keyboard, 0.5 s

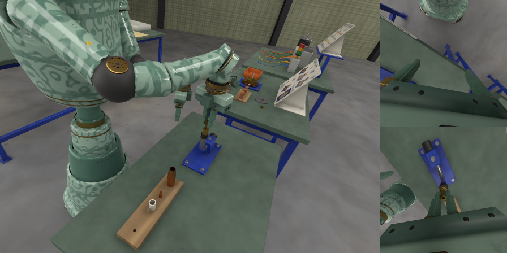R 112 356 534, 0 100 1, 76 1 -65, 13. L 17 481 780, 0 100 0, 11 0 99, 110. Base. Camera 1376, 8 58 81, 99 -14 0

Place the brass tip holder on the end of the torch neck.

R> f8 x4
